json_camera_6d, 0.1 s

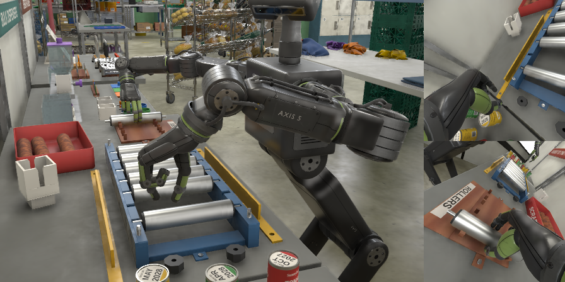R -301 -93 1770, 3 96 27, 31 24 -92, 48, tips 15 15 125, 24 78 126, 7 77 125, -10 40 66, -21 39 59. L -82 94 787, -1 95 32, 98 7 -18, 10, tips 15 -29 124, 15 -64 125, 6 -44 74, -10 -41 66, -22 -39 60. Base. Camera 1457, 0 -95 -32
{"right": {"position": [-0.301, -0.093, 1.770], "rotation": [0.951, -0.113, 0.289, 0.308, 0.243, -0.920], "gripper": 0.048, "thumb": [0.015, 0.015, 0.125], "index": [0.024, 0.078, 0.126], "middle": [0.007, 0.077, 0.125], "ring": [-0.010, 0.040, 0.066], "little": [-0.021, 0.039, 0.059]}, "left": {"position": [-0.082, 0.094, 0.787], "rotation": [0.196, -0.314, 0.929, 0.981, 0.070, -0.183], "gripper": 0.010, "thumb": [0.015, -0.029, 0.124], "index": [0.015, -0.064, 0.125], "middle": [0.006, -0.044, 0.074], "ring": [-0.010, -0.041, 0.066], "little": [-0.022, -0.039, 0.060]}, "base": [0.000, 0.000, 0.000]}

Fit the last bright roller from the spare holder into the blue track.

{"right": {"position": [-0.301, -0.093, 1.770], "rotation": [0.951, -0.113, 0.289, 0.308, 0.243, -0.920], "gripper": 0.039, "thumb": [0.015, 0.019, 0.125], "index": [0.024, 0.074, 0.126], "middle": [0.007, 0.073, 0.125], "ring": [-0.010, 0.040, 0.066], "little": [-0.021, 0.039, 0.059]}, "left": {"position": [-0.082, 0.094, 0.787], "rotation": [0.196, -0.316, 0.928, 0.981, 0.071, -0.183], "gripper": 0.010, "thumb": [0.015, -0.029, 0.124], "index": [0.015, -0.065, 0.125], "middle": [0.006, -0.044, 0.074], "ring": [-0.010, -0.041, 0.065], "little": [-0.021, -0.039, 0.060]}, "base": [0.000, 0.000, 0.000]}
